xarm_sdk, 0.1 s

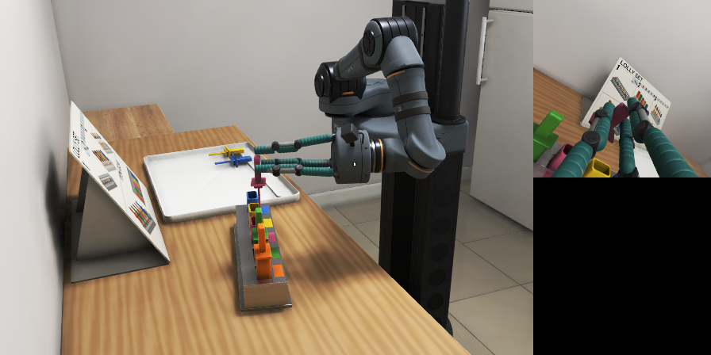R 496 380 213, 95 -32 -1, -2 -10 99, 25. Base. Camera 771 1317 568, -27 -89 -37, -95 30 -4
arm.set_servo_cartesian([495.8, 380.1, 212.7, 90.5, -5.8, 71.3])
arm.set_gripper_position(169)
base.move(0.0, 0.0, 0.0)

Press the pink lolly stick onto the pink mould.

arm.set_servo_cartesian([501.8, 384.7, 204.3, 90.2, -1.4, 76.4])
arm.set_gripper_position(0)
